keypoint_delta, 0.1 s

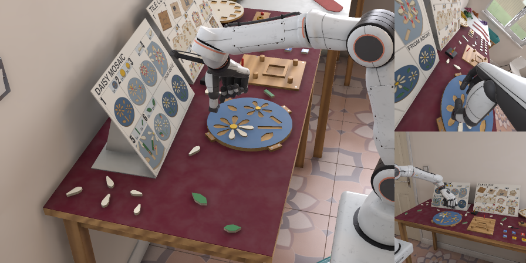R 42 906 1302, -3 100 -9, 39 10 92, 16, tips 24 40 155, 25 93 157, 9 62 105, -14 57 94, -31 55 85. Base. Camera 969, -2 61 79, 100 3 0

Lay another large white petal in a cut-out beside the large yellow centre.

R510502554494499496499500504t500500500i500500500m500500500l500500500 B500500500
